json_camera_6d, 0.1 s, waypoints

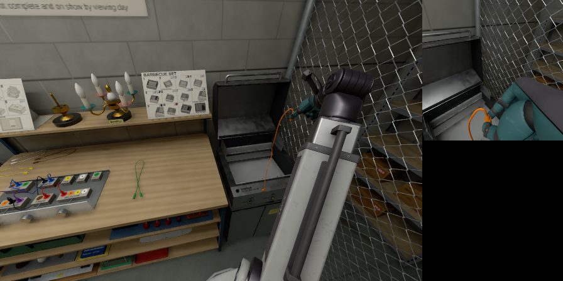R 322 -97 587, -39 43 81, 75 -36 55, 0, tips 15 38 121, 16 60 122, 7 33 70, -8 29 64, -17 31 57. Base. Camera 825, 0 -79 -61
{"arm": {"position": [0.322, -0.097, 0.587], "rotation": [-0.532, -0.826, 0.184, 0.750, -0.360, 0.555], "gripper": 0.000, "thumb": [0.015, 0.038, 0.121], "index": [0.016, 0.060, 0.122], "middle": [0.007, 0.033, 0.070], "ring": [-0.008, 0.029, 0.064], "little": [-0.017, 0.031, 0.057]}, "base": [0.000, 0.000, 0.000]}

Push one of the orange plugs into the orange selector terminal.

{"arm": {"position": [0.325, -0.097, 0.586], "rotation": [-0.526, -0.828, 0.193, 0.757, -0.353, 0.550], "gripper": 0.000, "thumb": [0.016, 0.045, 0.119], "index": [0.017, 0.052, 0.120], "middle": [0.007, 0.033, 0.070], "ring": [-0.008, 0.029, 0.063], "little": [-0.016, 0.031, 0.058]}, "base": [0.000, 0.000, 0.000]}
